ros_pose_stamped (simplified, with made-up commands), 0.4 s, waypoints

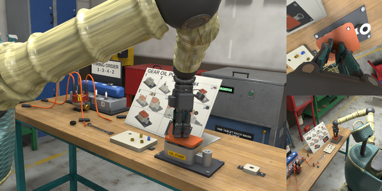R 656 -357 101, 0 0 -100, -58 -82 0, 19. Camera -68 -946 447, 66 72 -23, 74 -67 3
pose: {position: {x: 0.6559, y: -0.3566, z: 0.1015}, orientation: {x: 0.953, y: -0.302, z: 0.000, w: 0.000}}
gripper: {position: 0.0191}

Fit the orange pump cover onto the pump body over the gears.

pose: {position: {x: 0.6555, y: -0.3566, z: 0.0942}, orientation: {x: 0.953, y: -0.302, z: 0.000, w: 0.000}}
gripper: {position: 0.0075}
